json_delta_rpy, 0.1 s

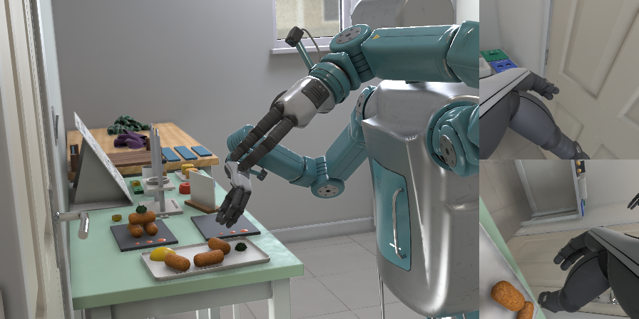R 467 -212 115, 54 21 -82, -20 97 12, 49, tips 15 15 124, 21 79 125, 4 79 125. L 465 329 378, 73 -21 -65, -25 -97 3, 96, tips 15 12 123, 21 -106 124, 4 -106 125. Base. Camera 564 1204 537, -10 -98 -20, -99 11 -5

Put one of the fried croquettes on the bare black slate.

{"right": {"position": {"x": 2.3, "y": -2.7, "z": -4.3}, "rotation": {"roll": -0.6, "pitch": -2.6, "yaw": 1.4}}}
